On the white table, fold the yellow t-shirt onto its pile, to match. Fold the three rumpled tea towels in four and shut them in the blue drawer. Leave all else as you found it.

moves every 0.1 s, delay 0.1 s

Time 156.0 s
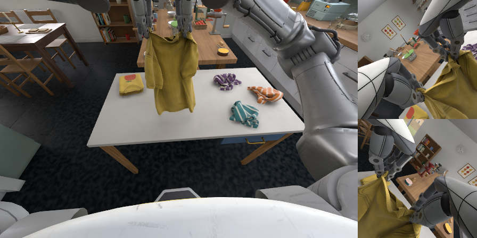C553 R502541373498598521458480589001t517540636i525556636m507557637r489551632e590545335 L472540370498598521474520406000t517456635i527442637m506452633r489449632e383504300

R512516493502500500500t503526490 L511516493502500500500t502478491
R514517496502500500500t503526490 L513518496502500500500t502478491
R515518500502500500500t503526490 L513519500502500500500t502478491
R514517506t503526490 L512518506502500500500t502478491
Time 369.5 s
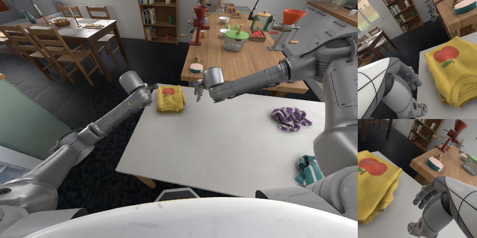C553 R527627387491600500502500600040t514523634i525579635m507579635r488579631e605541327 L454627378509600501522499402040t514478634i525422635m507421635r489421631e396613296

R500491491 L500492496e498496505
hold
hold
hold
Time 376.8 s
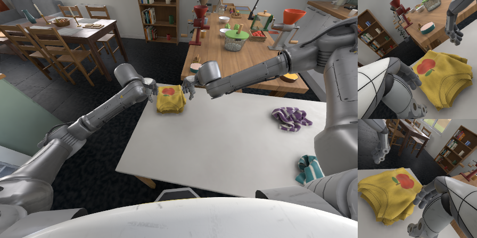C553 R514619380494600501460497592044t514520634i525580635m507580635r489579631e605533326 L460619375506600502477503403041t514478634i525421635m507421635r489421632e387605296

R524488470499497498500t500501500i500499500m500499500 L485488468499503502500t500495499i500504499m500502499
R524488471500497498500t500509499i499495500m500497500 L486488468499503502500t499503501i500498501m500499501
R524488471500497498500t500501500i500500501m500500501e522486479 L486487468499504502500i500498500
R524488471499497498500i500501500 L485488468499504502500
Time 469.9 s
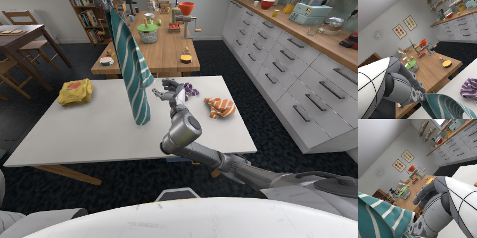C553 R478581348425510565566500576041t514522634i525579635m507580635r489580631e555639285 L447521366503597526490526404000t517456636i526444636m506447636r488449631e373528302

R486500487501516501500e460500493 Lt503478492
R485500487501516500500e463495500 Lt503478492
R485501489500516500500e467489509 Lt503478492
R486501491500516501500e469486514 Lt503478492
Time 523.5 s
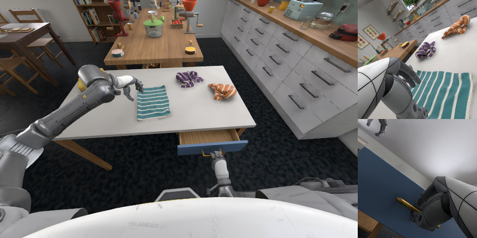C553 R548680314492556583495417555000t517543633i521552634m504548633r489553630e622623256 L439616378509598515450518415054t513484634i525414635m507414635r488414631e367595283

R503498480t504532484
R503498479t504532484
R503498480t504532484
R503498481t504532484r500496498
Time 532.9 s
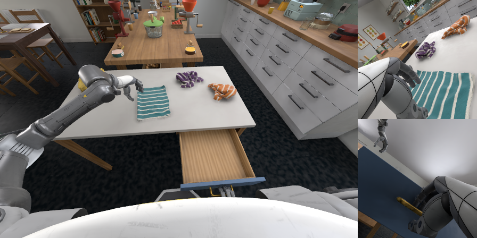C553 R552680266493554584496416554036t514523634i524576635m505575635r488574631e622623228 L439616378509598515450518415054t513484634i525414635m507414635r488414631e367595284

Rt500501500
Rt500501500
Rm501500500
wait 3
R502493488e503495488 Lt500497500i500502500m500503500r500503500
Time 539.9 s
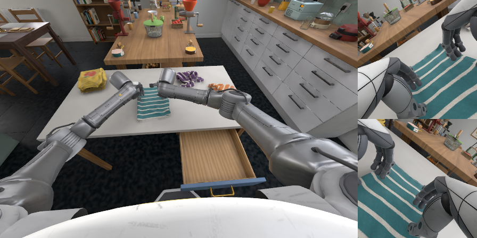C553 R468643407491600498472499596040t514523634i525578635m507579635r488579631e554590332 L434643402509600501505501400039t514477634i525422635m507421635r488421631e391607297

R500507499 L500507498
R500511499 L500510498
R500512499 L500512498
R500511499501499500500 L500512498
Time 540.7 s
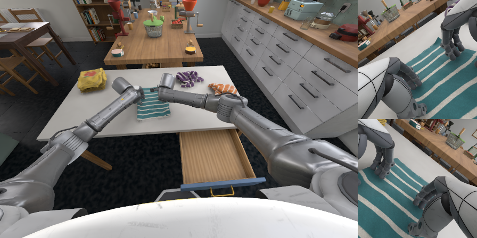C553 R468650407492600499471499596040t514523634i525578635m507579635r488579631e552594331 L434650402509600501505501400039t514477634i525422635m507421635r488421631e392610295

hold
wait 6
L501499499
R501500499 L501500499
R501502499 L501501499
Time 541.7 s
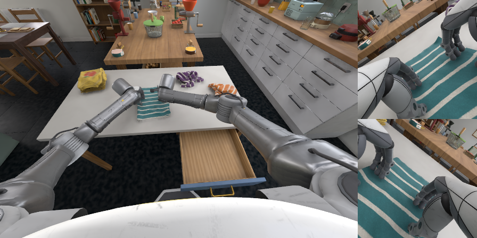C553 R468651407492600499471499596040t514523634i525578635m507579635r488579631e551594330 L434651402509600502505502400039t514477634i525422635m507421635r488421631e392610295

R501503499
R501503499 L501500499
R501502499 L501500499
R501503498r500497500 L501501499i500499500r500502500
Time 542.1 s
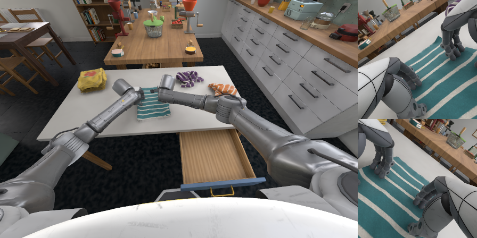C553 R467652408492600499471499596040t514522634i525578635m507578635r488579631e551594330 L434652402509600502505502400039t514477634i525422635m507421635r488421631e393611295

Rt501508499i500496500m500498500r500494500 Lt500495500i500502500m500501500r500505500
Rt501516497i499492499m500496499 L501501500t500500501i500500501r500501500
Rt502522495i499489498m499494499 Lt500497500i500501500r500502500
Rt501517496i499491498m499494499r500497500 L501501499t501489498i499506499m500504499r500503500
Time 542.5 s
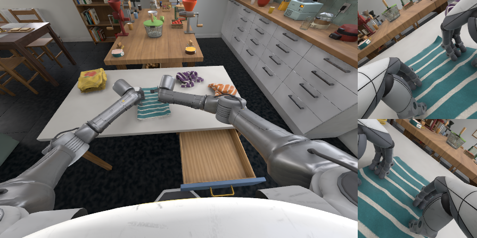C553 R467652408492600499471499596026t516532633i524573635m507576634r488574631e551595330 L434652402509600502505502400037t514476634i525422636m507422635r488424631e393611295

Rt499505499i500496499r500496500 Lt501482496i499510498m500506499r500504500
R501503498t498496502i501500501m500497501r500496500 L501501499t501487497i499507499r500504500
Rt498493502i501502501r500497500 L501501499t500496499r500504500
Rt498493502i500502501r500497500 Lt499503501m500502500r500504500
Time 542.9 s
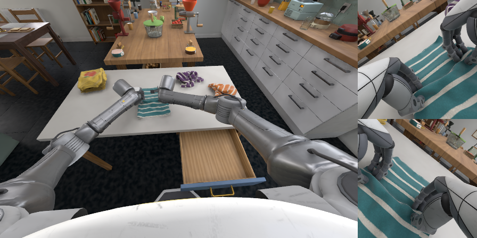C553 R467652408492600500471498596013t517540631i524567634m506572634r488570631e551595330 L434652402509600502505502400016t517461631i524431634m507427634r488428631e393611295

R501503498i500502501r500497500 L501501499t498505502i501499501m500501501
Rt499496501 L501502499t499505502i501498501
Rt499496501 Lr500502500
Ri500502500r501500500 Lt499503501r500501500
Rt499495501i500503500m500502501r500503500 Lt499505501i500498500m500499501r500498500
R501503498t499493501i500505500m500503501r500507500 Lt499507501i500497500m500498500r500494500
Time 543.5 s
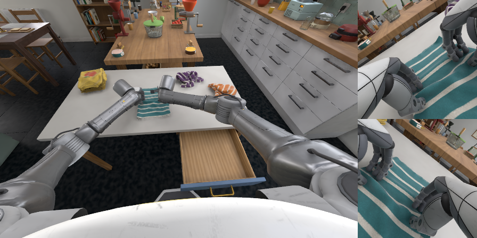C553 R467652408492600500471498596020t516535633i524570635m506571634r489567631e551595331 L434652402509600503505502400020t516465633i525429635m507428635r489432631e393611295

Rt499492501m500504501r500508500 Lt499508501i500497500m500497500r500493500
Rt499492502 Lt499508501m500497501
Rt499493502m500504502 L500502499t499508501m500497501
R501502499t499497501i500499500m500501501r500499500 Lt499503501m500498501r500502500
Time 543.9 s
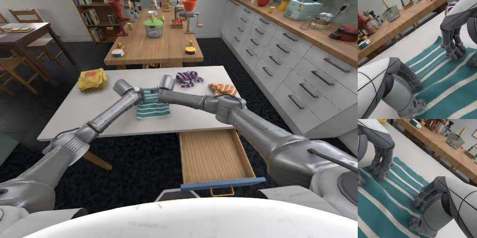C553 R467652408492600499471498596026t515531633i524574635m506572634r489574631e551595331 L434652402509600502505502400026t515469633i525426635m507426635r488426631e393611295

Rt500504500i500497500r500495500 Lt500495499i500503499m500501500r500505500
Rt501513497i500493499m500497500 Lt501486497i499507498m500503499
Rt502519495i499491498m500495499r500496500 Lt502480494i499511497m500505498
Rt501517495i499491498m500494499r500497500 L501501499t501484495i499508498
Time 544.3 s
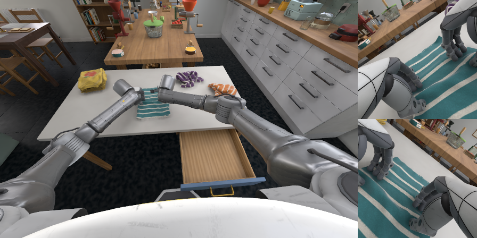C553 R467652408492600499471499596017t517537632i524569634m506572634r489571631e551595331 L434652402509600502505502400017t517462632i524431634m507427634r488430631e393611295

R501503498t500510496r500497500 Lt500490497i500505499m500504500r500501500
Rt499506498i500495499m500495500r500497500 L501501498t499496499i500503500m500503500r500502500
Rt499506499r500497500 Lt499496499m500503500r500503500
Rt499505499 L501502499t499496499i499504499m500503500
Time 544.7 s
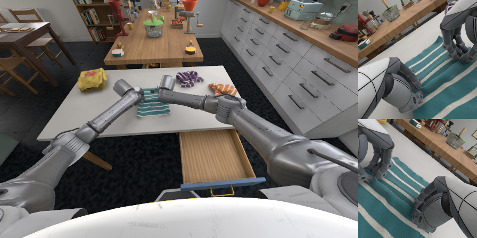C553 R467652408492600499471498596003t518547630i524564633m506569634r489567631e551595330 L434653402509600502505502400002t519452629i524436633m507431633r489431631e393611295

Rt499503499i500497499r500498500 Lt499496499m500503500r500503500
Rt499499501i500499500r500498500 Lt499498500i500503500
Rt498496502i500501501m500497500 Lt498501501i500502500
Rt499501500i500499500m500496500 Lt499496499i500505499m500503500r500502500
Rt500506498i500497499m500495499r500498500 L501503499t499494498i500506499m500504500
Rt500512496i499494498m500494499 Lt500492497i500506498
Rt500512495i499494498 Lt500492497i499507498m499504499r500502500
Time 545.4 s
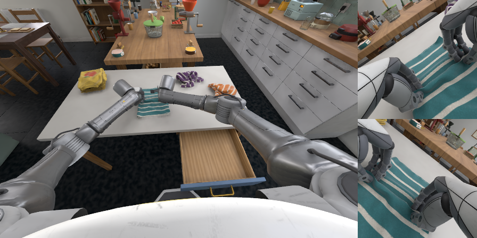C553 R467652408492600500471498596004t518545632i524562633m507568634r489563631e551595331 L434653402509600503505502400001t518452630i524437634m507434634r489436631e393611295

Rt500511495m500493498 L500502498t500491497
Rt500511495i500494498 L500503498499500500500t500491497
Rt500510496 Lt500491496i499508497m500504499
Rt500510496 Lt500491496r500501500
R501503498t500510496 L500502499t500491496
Rt500510496 Lt500491496
Rt500510496 Lt500491496m500504499
Rt500510496 L500503498t500491496
Rt500510496 Lt500491496
Rt500510496 Lt500491496
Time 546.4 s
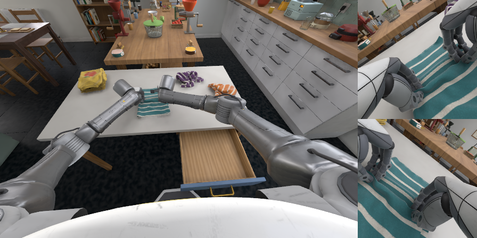C553 R467652408492600500471498596002t518547631i525562634m507567634r489562631e551595331 L434653402509600502505502400000t518452630i524436634m507435634r489438631e393611295

Rt500510496 Lt500491496
Rt500510496 Lt500491497
Rt500510496 Lt500491497
Rt500510496 Lt500491496
Rt500510496 Lt500491496i499509497r500501500
R500502498t500510496 L500502499t500491496
R500500498t500510496 L500500499t500491496
R501497498t500510496 L500497498t500490496m500504499
R501493498t500510496i499493498r500499500 L500493498t500490496
R501490498t500510496m499495499 L500490499t500490496
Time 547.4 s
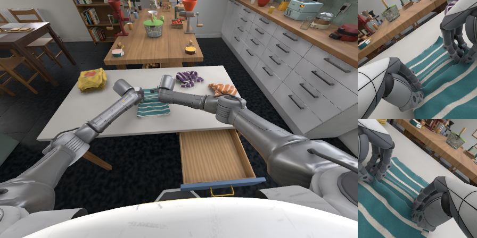C553 R467652408492600499471499596000t518547631i525562634m507565634r489562631e551594330 L434652401509600502505501400000t518452631i524436634m507436634r489439631e393611295

R501490499t500510496 L501488499t500490496m499504499
R501490499499500500500t500511496 L501489499t500490496
R500490499t500511495i499492497m500495498r500499500 L500489499499500500500t500490496
R501490499t500512495 L500490499t500490496i499510497r500501500
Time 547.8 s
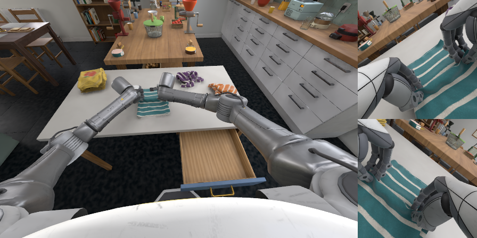C553 R467648407492600498471499596000t518547631i525562634m506564635r489561631e552593331 L434648401509600502505501400000t518452631i524436634m506436634r489439631e392609295

R501491498t500512495 L501490499t500489496m500504498
R501492498t500512495 L501492499t500489496
R501494499t500512495 L501493499t500489495
R501496499t500512495 Lt500489495m500505498r500501500
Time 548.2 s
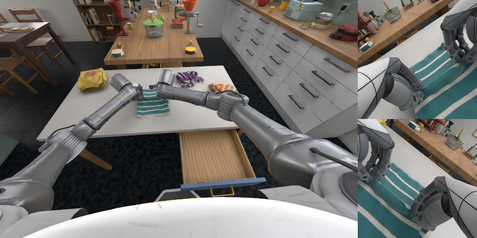C553 R467645407492600498471500596000t518547631i525562634m506564635r489561631e552591332 L433645401509600501505500400000t518452631i524436635m506436634r489440631e391608296

Rt500512495 Lt500489495
R501499499500500501500t500512495 L501499499t500489495
R501499499t500512495 Lt500489495
Rt500512495 Lt500489495
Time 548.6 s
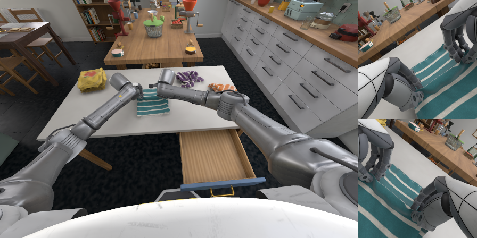C553 R467644407491600498471500596000t518547631i525562634m506564635r489561631e553591332 L433644401509600501505500400000t518452631i524436635m506437634r489440631e391608296

Rt500512495 Lt500489495
Rt500512495 Lt500488495
Rt500512495 Lt500488495
R501497499t500512495 L501496499t500488495
R501491499t500512495 L501491499t500488495
R501484499t500512495 L500484499t500488495
R501478499t500512495 L501477499t500489495
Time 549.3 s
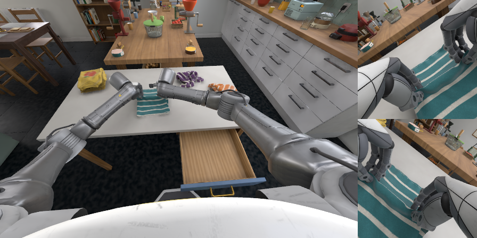C553 R467643407491600498471499596000t518547631i525562634m506564635r489561631e553591332 L434643401509600501505501400000t518452631i524436635m506437634r489440631e391607296

R501473499t500512495 L501473499t500489495
R502472499t500512495e501483507 L501472499500500501500t500488495
R501473499t500512495 L501472499t500488495i499510496
R501472499t500512495 L501472499t500488495
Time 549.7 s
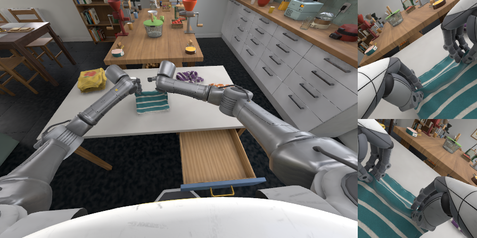C553 R467631407491600498471499596000t518547631i525562634m506564635r489561631e555584335 L433631401508600501505501400000t518452631i524436635m506437634r489440631e389602299

R502472499t500512495 L501472499t500489495
R502470499t500512495 L502470499t500489495
R502469497t500512495 L503468498500501500500t500489495
R503468496500501499500t500512495 L503467497t500488495e497483509
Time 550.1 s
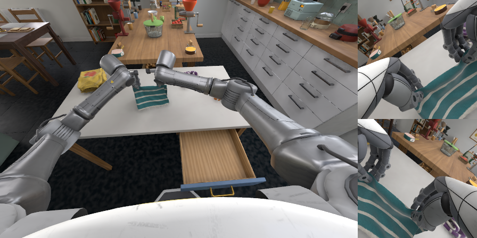C553 R467620407491600498471499596000t518547631i525562634m506564635r489561631e556579337 L434619401508600501505501400000t518452631i524437635m506437634r489440631e388597302

R504469496t500512495 L503470496t500488496
R505475495500501500500t500512495 L504475496500501500500t500488496
R506482493t500512495 L506482495t500489495
R508489490500501500500t500512495 L507489492500501500500t500489495i499511496
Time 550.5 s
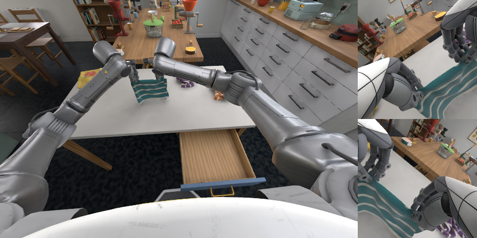C553 R469608406491600499472499596000t518547631i525562634m506564635r489561631e558574338 L435608400509600501504501400000t518451631i525436635m506437635r489440631e387592305

R510494487t500512495e511498500 L510493488t500489495
R513496483t500512495 L513495484500501500500t500488495
R516496480500501500500t500512495 L516496481t500488495
R518496477t500512495 L519497478500501500500t500488495
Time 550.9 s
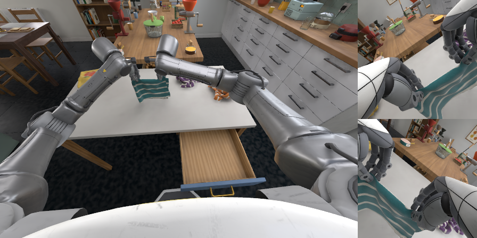C553 R473606401491600499473499596000t518547631i525562634m506564635r489561631e563574338 L439606396509600501503501400000t518452631i525436635m506437635r489440631e387593304

R520497475499501500500t500512495 L520496476t500488495
R520497473t500512495 L520497474499501500500t500488495
R520498473499501500500t500512495 L520498474499502500500t500488495
R519498474t500512495 L519499475t500488495
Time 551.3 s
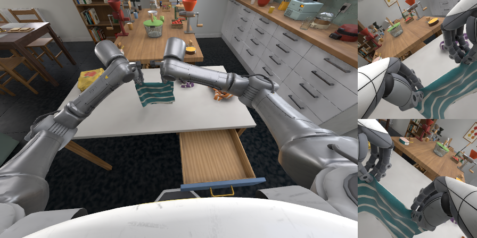C553 R480605391491600499475498597000t518547631i525562634m506564635r489561631e573577336 L446605386509600502502502400000t518452631i525436635m506437635r489440631e387596303

R518499475499501499500t500512495e519502495 L517499476t500488495
R516499476498501499500t500512495e517500496 L516499477499501500500t500488495
R515500477t500512495 L515499478498501500500t500488495
R515500477497500499500t500512495r500499500 L515499478497501500500t500488495
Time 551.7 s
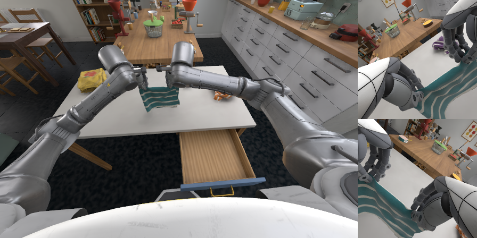C553 R488604379491600499476499597000t518547631i525562634m506564635r489561631e583579333 L454604375509600501500501400000t518452631i525436635m506437635r489440631e389599302

R515500477497500499500t500512495 L515500478497501500500t500488495
R515500477497501499500t500512495 L515500478497501500500t500488495
R514499477497501500500t500512495 L514500478t500488495e502499502
R514499477t500512495 L514499478498501500500t500488495e496492503
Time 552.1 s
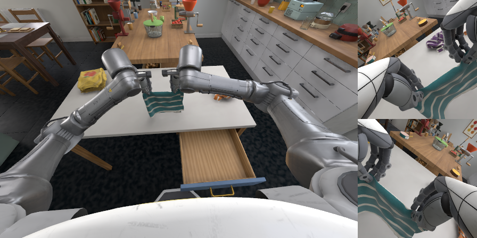C553 R494604371492600496477502597000t518547631i525562634m506564635r489560631e588580331 L460604367509600498499498400000t518452631i525436635m506437635r489440631e391600302

R514501476498501499500t500512495 L513499478498501500500t500488495e493487504
R513501476497501499500t500512495 L513500477497501500500t500488495e493486504
R513501477t500512495 L513501478t500488495e493485504
R511501479498500500500t500512495 L512501479498501499500t500488495e493485504
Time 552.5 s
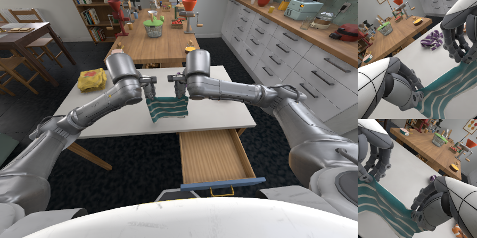C553 R500605360491599493479505598000t518547631i525562634m506564635r489560631e595582327 L466605357509599495498495400000t518452631i525436635m506437635r489440631e388595304

R510501482498501499500t500512495 L510501482498501499500t500488495e495487504
R508500486t500512495 L507500486498501500500t500488495e499494503
R505500490t500512495 L505500491t500488495e502499502
R502500495499500500500t500512495 L502500495t500488495
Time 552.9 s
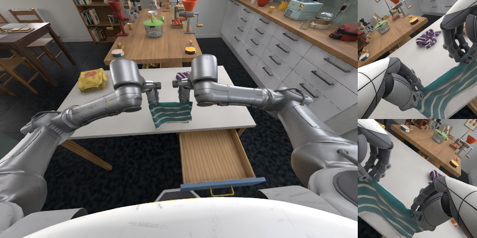C553 R504606353492599491479507598000t518547631i525562634m506564635r489560631e598583325 L470606350509599493497493400000t518452631i525436635m506437635r489440631e387592305

Rt500512495 Lt500488495
R500499499t500512495 Lt500488495
Rt500512495 Lt500488495
Rt500512495 Lt500488495
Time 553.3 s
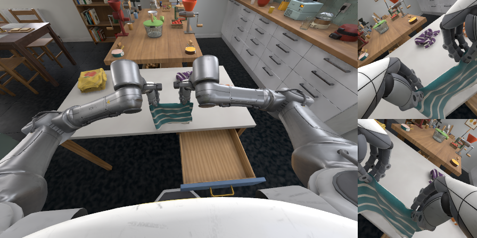C553 R504606352492599490479508598000t518547631i525562634m506564635r489560631e598583325 L470606349509599492496493400000t518452631i525436635m506437635r489440631e387592305

Rt500512495 Lt500488495
R499499499t500512495 Lt500488495
Rt500512495 Lt500488495
Rt500512495 Lt500488495
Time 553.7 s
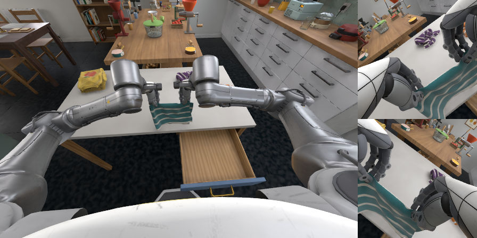C553 R504606352492599490479508598000t518547631i525562634m506564635r489560631e598583325 L470606349509599492496493400000t518452631i525436635m506437635r489440631e387592305

Rt500512495 Lt500488495
Rt500512495 Lt500488495
Rt500512495 Lt500488495
Rt500512495 Lt500488495
